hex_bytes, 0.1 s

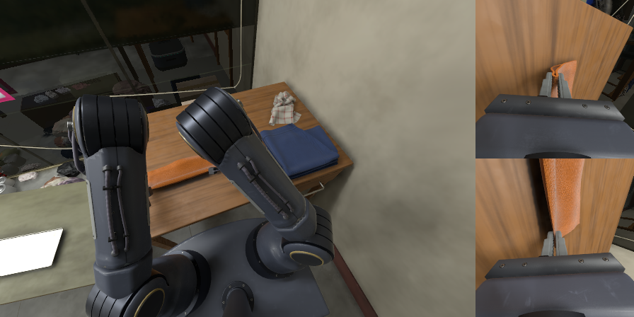R -39 679 408, -21 81 55, -29 -59 75, 4. L -378 678 280, -21 80 56, -28 -60 75, 11. Base. Head -17 57. Camera 1504, 0 84 54, 100 0 0

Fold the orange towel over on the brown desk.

8017B6808800800800FFF7FF7A97FD7D58007FEEFD800800800800800
